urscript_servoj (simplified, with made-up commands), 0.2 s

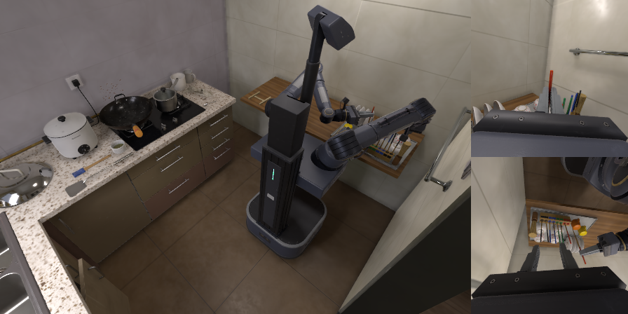R joints 2 -51 -20 119 -15 76 -40, 189 -372 1048, 53 13 -84, -24 97 0, 40. L joints -8 75 58 132 1 -83 112, 336 -200 975, 65 -76 4, -76 -65 3, 4. Torso joints 421. Base. Camera -914 -439 1782, 49 50 -72, 69 -73 -3
right: servoj([0.0398, -0.8980, -0.3545, 2.0807, -0.2587, 1.3231, -0.7068])
right: rq_move(162)
left: servoj([-0.1328, 1.3029, 1.0133, 2.3028, 0.0142, -1.4516, 1.9523])
left: rq_move(246)
set_torso([0.421])
set_base([0.000, 0.000, 0.0000])

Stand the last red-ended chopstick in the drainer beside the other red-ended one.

left: servoj([-0.1843, 1.3432, 1.0044, 2.2427, 0.0126, -1.4534, 1.9459])
left: rq_move(255)
set_base([0.000, 0.000, -0.0001])
